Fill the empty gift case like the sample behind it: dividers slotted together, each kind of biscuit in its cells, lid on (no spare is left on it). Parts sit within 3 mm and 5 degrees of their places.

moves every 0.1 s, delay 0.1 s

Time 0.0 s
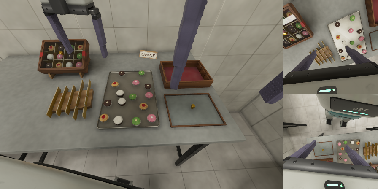C550 R530537284500600500402500520128e597484254 L449558349500600500598500480128e398504295 E512549

hold
B500500503
B501500511
B501500522
L499500500 B502500533
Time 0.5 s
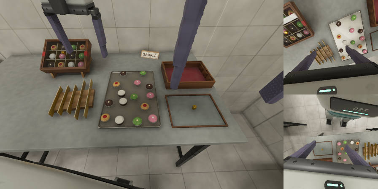C550 R530537284500600500402500520128e598484253 L449558349500600500598500480128e398504296 E512549

R499500500 B502500542
L499500500 B503500551
B503500559
L499500500 B503500566
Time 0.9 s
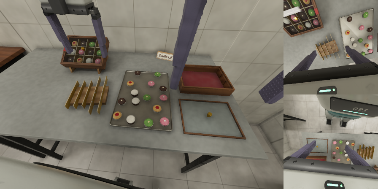C550 R530537284500600500402500520128e598484251 L449558349500600500598500480128e399504297 E512549

B503501572
R499500500 L499500499 B504501576
B504500577
B504500578
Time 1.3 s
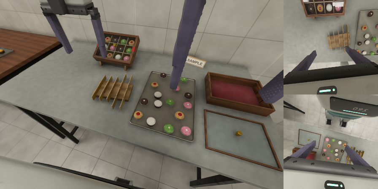C550 R530537284500600500402500520128e598484250 L449558348500600500598500480128e400504298 E512549

B504500577
B504500575
B504500571
B503500566
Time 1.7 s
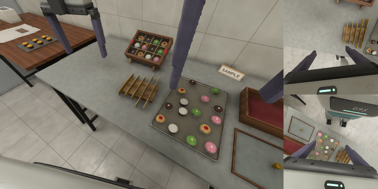C550 R530537284500600500402500520128e598484251 L449558348500600500598500480128e399504298 E512549

B503500559
L501500500 B503500551
R501500500 B502500542
B502500532
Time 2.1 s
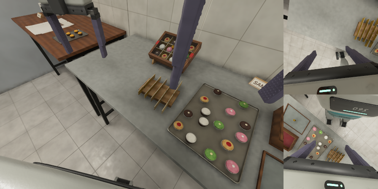C550 R530537284500600500402500520128e598484252 L449558349500600500598500480128e398504297 E512549

B501500522
B501500511
R501500500 L502500501
hold
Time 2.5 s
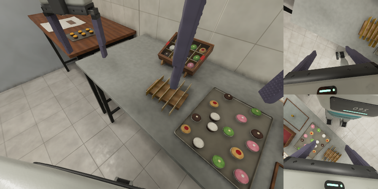C550 R530537284500600500402500520128e597484254 L449558349500600500598500480128e397504295 E512549

L501500500
hold
hold
hold
E497500
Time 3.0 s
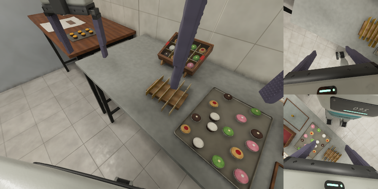C550 R530537284500600500402500520128e597484254 L449558349500600500598500480128e398504296 E512549

E480500
E450500
E416500
E390500
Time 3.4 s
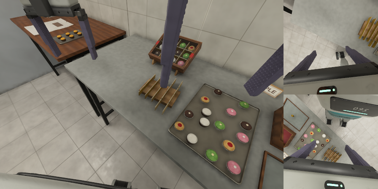C550 R524537287500600500400500508128e594484265 L436558342500600500600500492128e391504283 E505549

E378500
E382500
E403500
E437500
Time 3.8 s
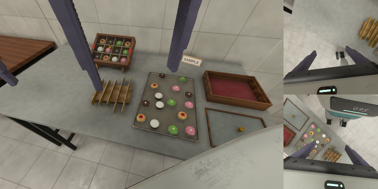C550 R494537292500600500409500459128e566484307 L391558297500600500591500541128e380504224 E476549

hold
hold
hold
hold
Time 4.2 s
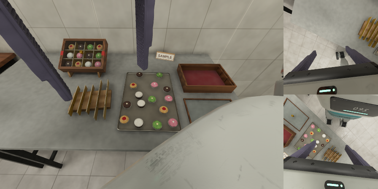C550 R485537290500600500417500445128e554484317 L382558279500600500583500555128e383504205 E467549

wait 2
R497505505500501500500
R494511511500503500460
R488520520500507500460
R483529529500510500460
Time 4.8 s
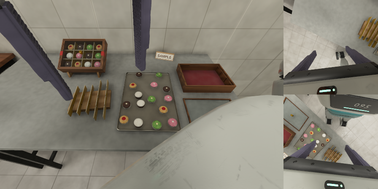C550 R483540293500600500416500446128e553485318 L382558279500600500583500555128e383504205 E467549

R480537535500511500500e490514511
R478540537500511500500e488514511
R478541537501511501460
R478543537501512501460
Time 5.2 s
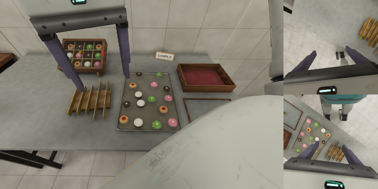C550 R475554307501600499408500461090e548491323 L382558279500600500583500555128e383504205 E467549

R479544537501512500460
R479544535501511500460
R481542532501510501460e482518507
R483537528501509501465
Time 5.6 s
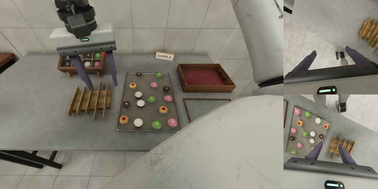C550 R466574322501600499403501477059e540501329 L382558279500600500583500555128e383504205 E467549

R488526520501506501500
R492516513501504501500
R496507506
hold
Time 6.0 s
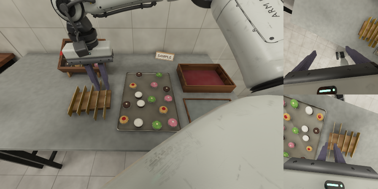C550 R460586332501600500401500487024e534507330 L382558279500600500583500555128e383504205 E467549

hold
hold
hold
R500503500
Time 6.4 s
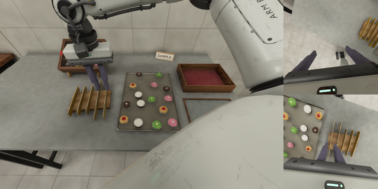C550 R460587332500600500401500488024e534507330 L382558279500600500583500555128e383504205 E467549

R500508500
R500516500
R499521500
R499523500
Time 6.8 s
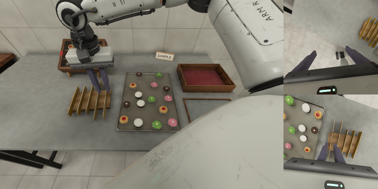C550 R460592332500600500401500488024e534509331 L382558279500600500583500555128e383504205 E467549

R499522500500500500489
R499517500
R500511500
R500505500
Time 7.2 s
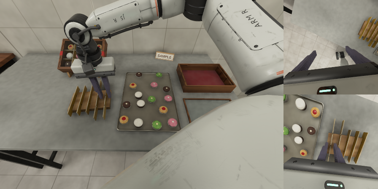C550 R459600332500600500401500488015e532513332 L382558279500600500583500555128e383504205 E467549

hold
hold
R500500500500500500487
hold
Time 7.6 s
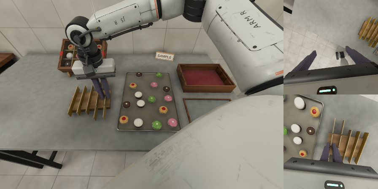C550 R460601332500600500401500488004e532514333 L382558279500600500583500555128e383504205 E467549

hold
hold
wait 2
R500497500
R501492500
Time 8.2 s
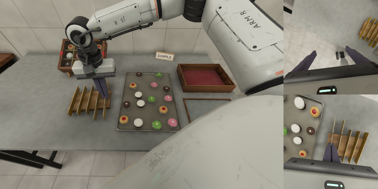C550 R460601332500600500401500488002e532514333 L382558279500600500583500555128e383504205 E467549

R504484501500502501500e506490498
R509478503500504501500e513486498
R523477508499510501500e528487501
R537481512499516502500e543489502
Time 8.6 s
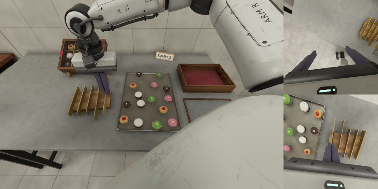C550 R463593333499600500400499492002e535510332 L382558279500600500583500555128e383504205 E467549

R550487517500521503500e557492501
R558491520500524503500e565497498
R561493521500525503500e567503494
R562495521501525503500e565508489
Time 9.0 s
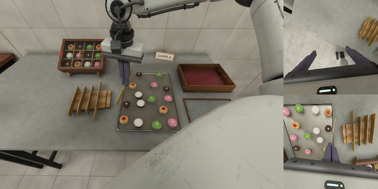C550 R485588341493600501403493525002e559507332 L382558279500600500583500555128e383504205 E467549

R562496521502526502500e564517486
R562497522502526502500e562527483
R563498522502526502500
R563499522502526502500
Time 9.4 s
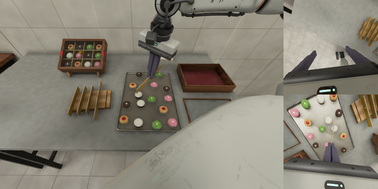C550 R512586350489599507421487560002e588514326 L382558279500600500583500555128e383504205 E467549

R563500523503526501500
R564502524503526501500
R565503524503526501500
R565503523504526500500
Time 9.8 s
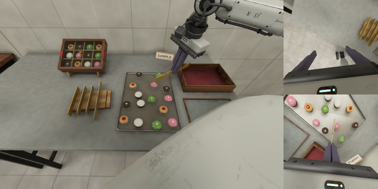C550 R539586360489598515450482585002e609530314 L382558279500600500583500555128e383504205 E467549

R565504523504526499500
R564506523504526499500
R558508520504523499500
R547509516503518499500
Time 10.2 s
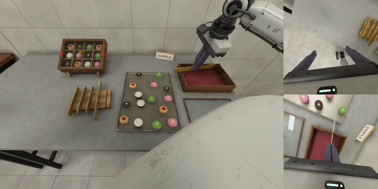C550 R567588369495597523486477596002e618544303 L382558279500600500583500555128e383504205 E467549

R531508511502512499500
R516506506501507499500
R507503503
hold
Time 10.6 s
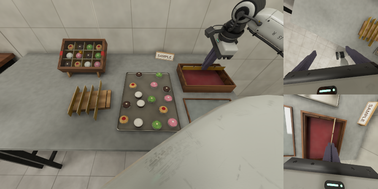C550 R578592373500597526501475597002e620548298 L382558279500600500583500555128e383504205 E467549

hold
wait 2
R499504500
R499507499501499500500
R500506498e501506496
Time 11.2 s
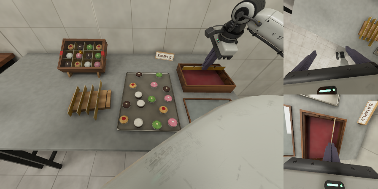C550 R578592374500597526501474597002e620548298 L382558279500600500583500555128e383504205 E467549

R500503498500500500500e500507498
R500504497e500504499
R500504496
R500505494
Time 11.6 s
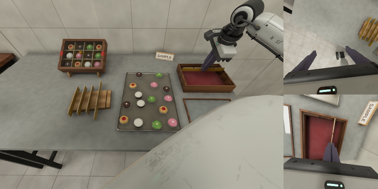C550 R578593373500596527500473596002e621551297 L382558279500600500583500555128e383504205 E467549

R501505493
R501505492
R500504494498500500500
R500503494493500500500
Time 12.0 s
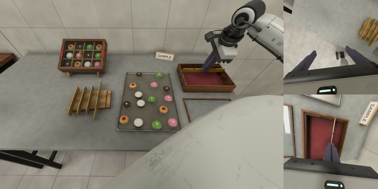C550 R578594372500596528500472596002e621552295 L382558279500600500583500555128e383504205 E467549

R501503497489500500500
R501503499487500500500
R502502500487500500500
R502502500488500499500
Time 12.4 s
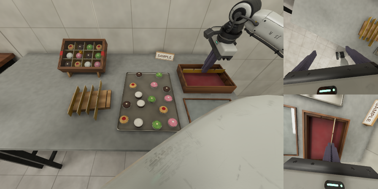C550 R578594371499599516500484599002e619547300 L382558279500600500583500555128e383504205 E467549

R501501500489500499500
R499501500493500500500
R498502500
R499504500
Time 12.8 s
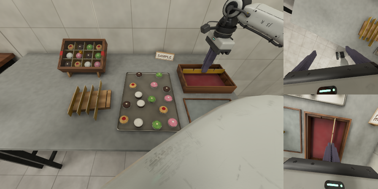C550 R578595371500600500500500600002e616540307 L382558279500600500583500555128e383504205 E467549

R500505500
R500504500
hold
hold
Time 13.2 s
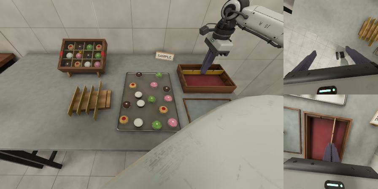C550 R578597371500600500500500600002e616540307 L382558279500600500583500555128e383504205 E467549

R501505500500500499500
R501509500
R501511500
R502511500500500500522
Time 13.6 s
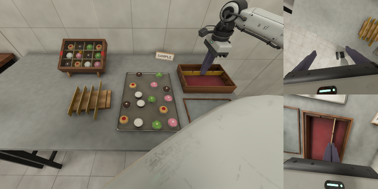C550 R578599371501600500500500600002e616540307 L382558279500600500583500555128e383504205 E467549

hold
R501504500
hold
hold
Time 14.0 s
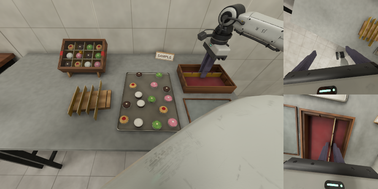C550 R578602371500600500500500600024e616540306 L382558279500600500583500555128e383504205 E467549

R500499500
hold
hold
hold
R500494500
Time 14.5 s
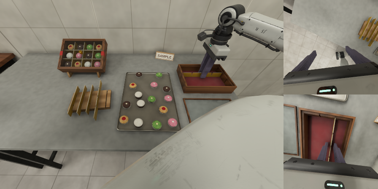C550 R579602371501600500500500600024e616540306 L382558279500600500583500555128e383504205 E467549

R499488500
R494480498500502500500
R486475496500505500500
R472476492500509500500
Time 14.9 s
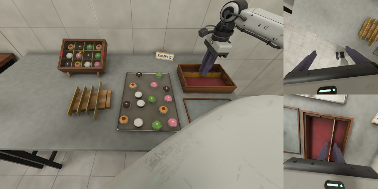C550 R578597371500600500501500600024e615540307 L382558279500600500583500555128e383504205 E467549

R457482487500514500500
R446489483499518500500
R439492481500520500500
R436495480500521500500
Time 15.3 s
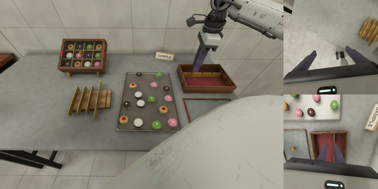C550 R560588366501600500521500598024e611534312 L382558279500600500583500555128e383504205 E467549

R435496480500521501500e471474523
R435497480500521502500
R436497480500521502500
R436499480499521501500
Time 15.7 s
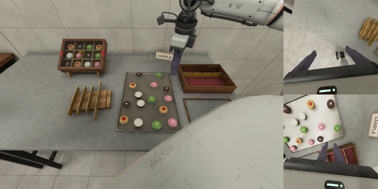C550 R532586357501600501550499586024e598523322 L382558279500600500583500555128e383504205 E467549

R435499481499521501500e450476520
R434499481500521501500e447477516
R435500481501522501500e444481512
R435502481500522501500e442487509
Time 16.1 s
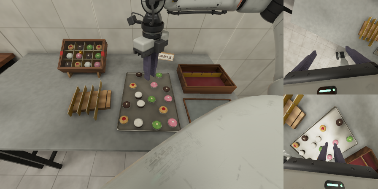C550 R504586348501600500575499567024e577514331 L382558279500600500583500555128e383504205 E467549

R435502481500521502500e441490505
R435503481500521502500e439492500
R436504481500521501500
R440504483501519501500
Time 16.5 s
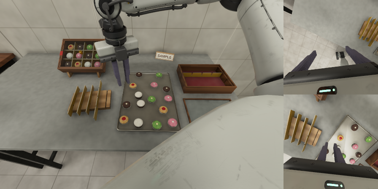C550 R476587339501600499592500539024e550508333 L382558279500600500583500555128e383504205 E467549

R447504485501517501500
R461503489500513501500
R476502494500508501500
R489501498
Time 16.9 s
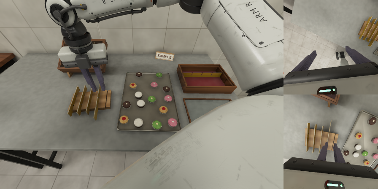C550 R454589332501600499599499515024e528509329 L382558279500600500583500555128e383504205 E467549

R497500500
hold
hold
hold
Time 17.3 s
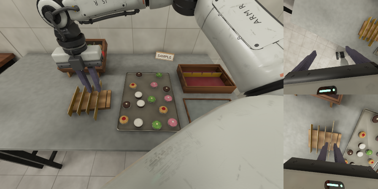C550 R451589331500600500599500512024e525509328 L382558279500600500583500555128e383504205 E467549

R500505500
R500511500
R500520500
R500525499501501501489
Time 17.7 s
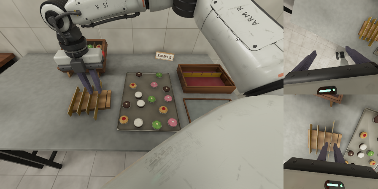C550 R451592332500600500599500512024e525510329 L382558279500600500583500555128e383504205 E467549

R500522499
R500515500
R500507500
hold
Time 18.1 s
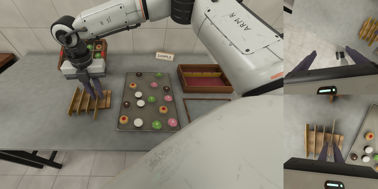C550 R451601331499600500599501511013e524514330 L382558279500600500583500555128e383504205 E467549

hold
R500500500500499500487
hold
hold
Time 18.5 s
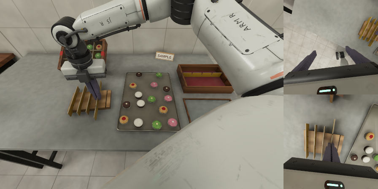C550 R451601331499600500599501512002e524514330 L382558279500600500583500555128e383504205 E467549

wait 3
R500496500
R501491500
R505483501500499500500
R512476502500496500500
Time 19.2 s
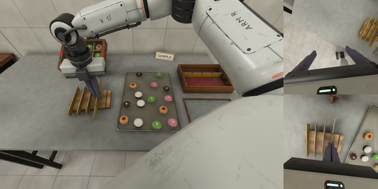C550 R452598331499600500599501513002e525514330 L382558279500600500583500555128e383504205 E467549

R527477506499491501500
R543482510499486503500e550490509
R556488512498482503500e564496509
R562492513498480503500e569502505
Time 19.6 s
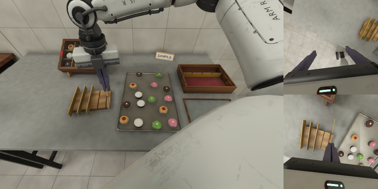C550 R466589335496600500596504528002e539509332 L382558279500600500583500555128e383504205 E467549

R564494513498479502500e570510501
R565495513498478502500e568514495
R566496513498478502500
R566497513497479502500
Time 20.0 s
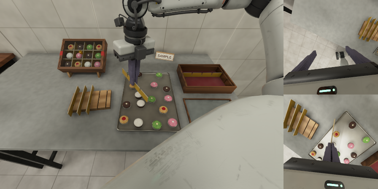C550 R494586340492600495581510557002e570512333 L382558279500600500583500555128e383504205 E467549

R566498513497479501500
R566499514497478501500
R566500514497478501500
R567501514496478501500
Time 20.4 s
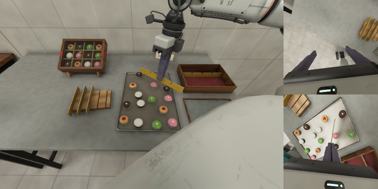C550 R522585346490599488559515580002e595523325 L382558279500600500583500555128e383504205 E467549

R568502513496478501500
R568503513496479500500
R568505513497479499500
R566506513497479499500
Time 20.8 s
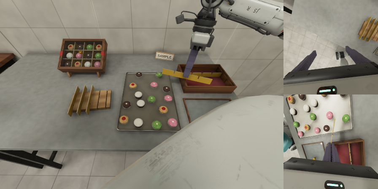C550 R551586352493598480530521593002e609533315 L382558279500600500583500555128e383504205 E467549

R561507513496480499500
R553509511497483499500
R535508507498489499500
R519506504499494499500
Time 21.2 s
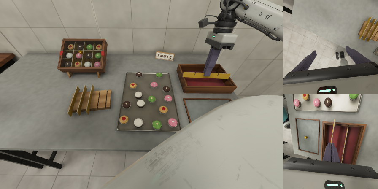C550 R576590356498597475504525597002e613537310 L382558279500600500583500555128e383504205 E467549

R508504502
hold
hold
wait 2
R498505502
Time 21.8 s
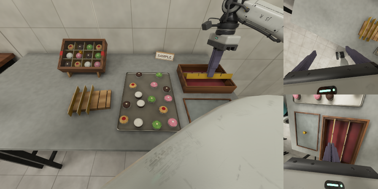C550 R579591357500597474501526597002e614538309 L382558279500600500583500555128e383504205 E467549

R497509503500499500500
R498507503
R499504503
R500504503
